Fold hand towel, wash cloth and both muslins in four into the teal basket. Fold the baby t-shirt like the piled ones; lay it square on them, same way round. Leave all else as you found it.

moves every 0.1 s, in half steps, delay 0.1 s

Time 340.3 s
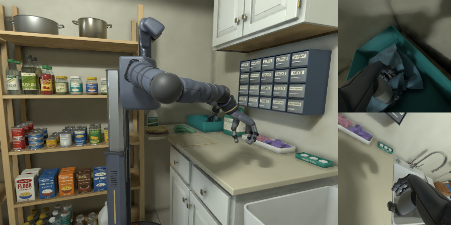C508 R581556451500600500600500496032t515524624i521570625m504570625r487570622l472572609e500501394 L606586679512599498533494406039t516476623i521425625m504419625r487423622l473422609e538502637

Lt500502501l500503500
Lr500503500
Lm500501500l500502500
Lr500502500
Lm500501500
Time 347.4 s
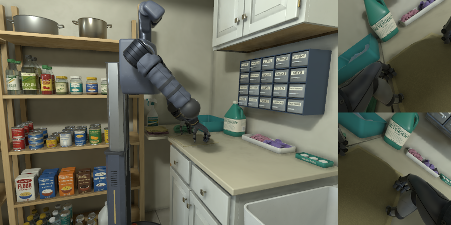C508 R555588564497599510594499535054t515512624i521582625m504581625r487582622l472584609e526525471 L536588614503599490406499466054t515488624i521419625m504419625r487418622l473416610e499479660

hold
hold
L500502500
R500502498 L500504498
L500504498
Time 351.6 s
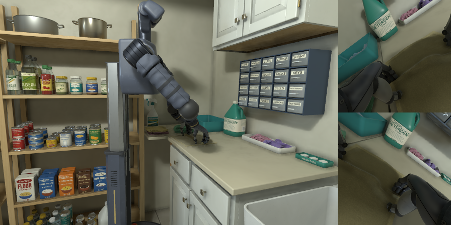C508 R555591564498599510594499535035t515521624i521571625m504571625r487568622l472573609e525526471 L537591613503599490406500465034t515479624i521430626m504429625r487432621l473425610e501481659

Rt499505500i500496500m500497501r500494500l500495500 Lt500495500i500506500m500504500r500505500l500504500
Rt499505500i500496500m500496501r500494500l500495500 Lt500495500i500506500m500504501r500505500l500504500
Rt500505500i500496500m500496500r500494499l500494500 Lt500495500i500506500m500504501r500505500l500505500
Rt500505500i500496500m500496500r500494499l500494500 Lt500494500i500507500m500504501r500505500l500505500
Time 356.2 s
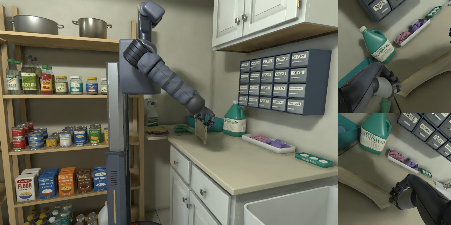C508 R565562559498599510600501510000t515538625i522553626m504552625r487547622l472549610e531519470 L560561612501599489400500490001t516466625i522450625m504450625r487453622l473451609e488468663

L516490500
R502496498
hold
hold
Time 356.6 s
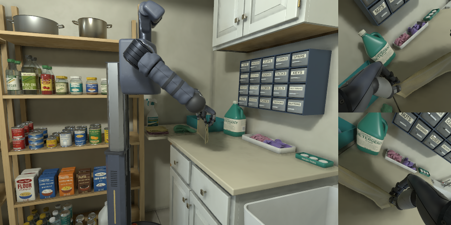C508 R566560558498599510600501507000t515538625i522553626m504552625r487547622l472549610e532519471 L563559612501599489400500493001t516466625i522450625m504450625r487453622l473451609e489468663

hold
hold
hold
hold
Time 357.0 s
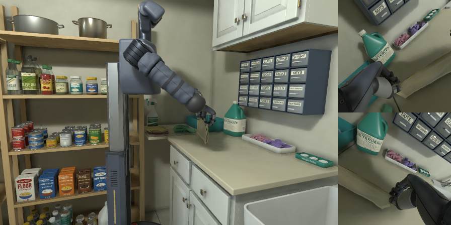C508 R566559558498599510600501507000t515538625i522553626m504552625r487547622l472549610e532518471 L563559612501599489400500493001t516466625i522450625m504450625r487453622l473451609e489468663

hold
hold
hold
hold
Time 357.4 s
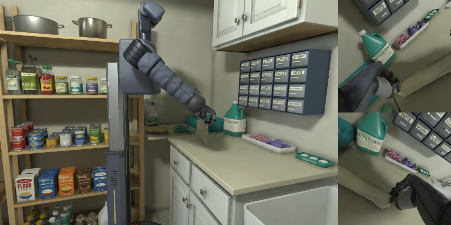C508 R566559558498599510600501507000t515538625i522553626m504552625r487547622l472549610e532518471 L563559612501599489400500493001t516466625i522450625m504450625r487453622l473451609e489468663

hold
hold
hold
hold
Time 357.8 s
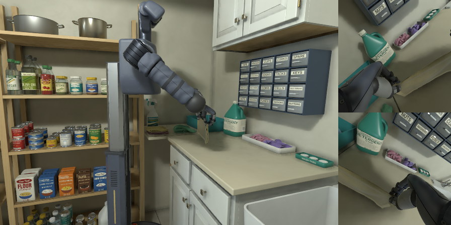C508 R566559558498599510600501507000t515538625i522553626m504552625r487547622l472549610e532518471 L563559612501599489400500493001t516466625i522450625m504450625r487453622l473451609e489468663

hold
hold
hold
hold
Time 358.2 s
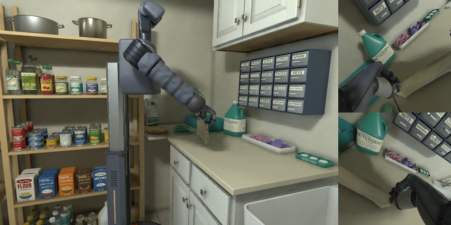C508 R566559558498599510600501507000t515538625i522553626m504552625r487547622l472549610e532518471 L563559612501599489400500493001t516466625i522450625m504450625r487453622l473451609e489468663

hold
R508506497500502500500 L510508503
R516514498 L522514501502502500500
R520518498500504500500 L528518501502504500500
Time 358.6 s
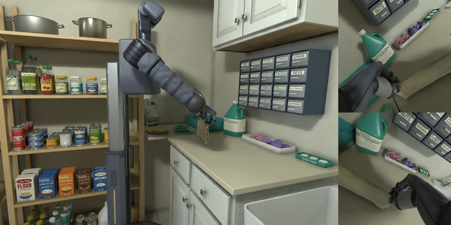C508 R567560558498599511600501506000t515538625i522553626m504552625r487547622l472549610e532519471 L564560612501599489400500493001t516466625i522450625m504450625r487453622l473451609e489468663

R524520497 L532520502500506500500
R526520497500504498500 L534520502500506500500
R526522497500506498500 L534522500500504502500
R526524497500504500500e511486505 L534524500500504502500
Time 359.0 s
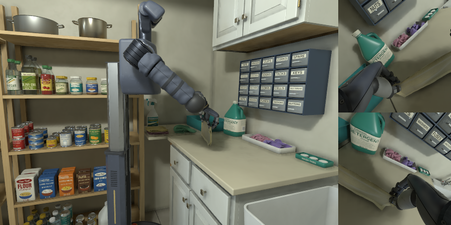C508 R573564558499599510600500503000t515538625i522553626m504553625r487547622l472549610e532519472 L571564612500599489400500498001t516466625i522450625m504450625r487453622l473451609e496471662

R530526496500502502500e519476504 L536526502
R534526498500502502500e513482506 L538528501502502502500
R534530498500502504500 L540530501502502504500
R534530496500502502500 L540528501
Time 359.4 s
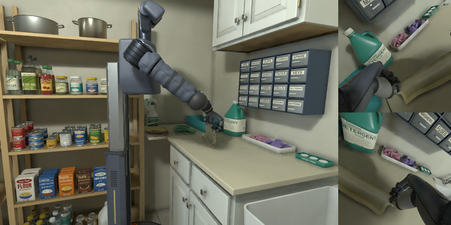C508 R579569558498599510600502501000t515538625i522553626m504553625r487547622l472549610e534516473 L579569612499599489400499500001t516466625i522450625m504450625r487453622l473451609e503474659

R534530496500504502500 L538530499500502502500
R534530496 L536530500500502502500e544512480
R532532498500502504500 L534532502500502504500
R532534496 L536532502
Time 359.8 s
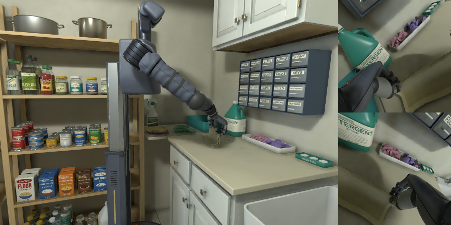C508 R586576557496599511600504498000t515538625i522553626m504553625r487547622l472549610e534516477 L587575611497599489400497501001t516466625i522450625m504450625r487453622l473451609e512478656

R532532496498502502500 L534532502500502504500
R530532496498502502500 L530530500
R526530497500500504500 L528530501502500504500
R524530497 L526532501502500504500
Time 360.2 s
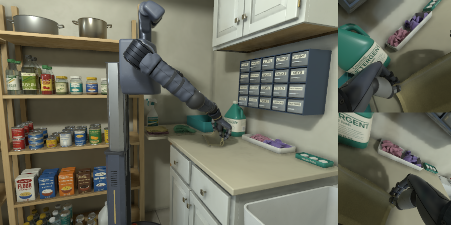C508 R593582557494599510600507497000t515538625i522553626m504553625r487547622l472549610e533515482 L594582611494599489400494503001t516466625i522450625m504450625r487453622l473451609e520481651

R524528497500500502500 L526528501
R524528497500502502500 L522526501500502502500
R520524498500502502500 L518522502500502504500
R512514497 L512514502
